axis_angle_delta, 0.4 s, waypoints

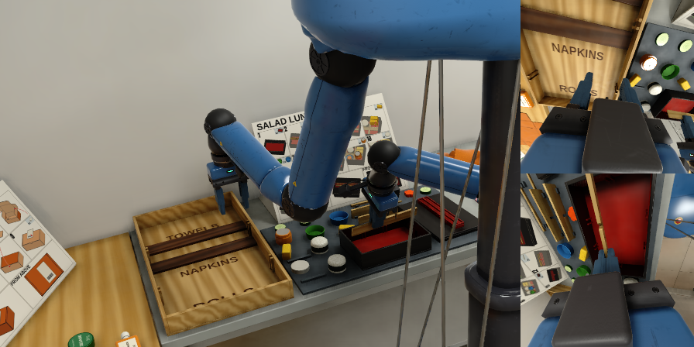R 365 30 943, 34 -4 -94, -94 -1 -34, 4. L 510 354 1012, 0 0 -100, 0 -100 0, 51. Base. Camera -873 639 1762, 87 -23 -43, -31 -94 -12

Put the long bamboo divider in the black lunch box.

right position: -0.7 0.2 -0.1; rotation: -0.06 -0.96 0.27 0.2; gripper: 0.0
left position: 0.1 0.0 0.0
base: 0.0 0.0 0.0
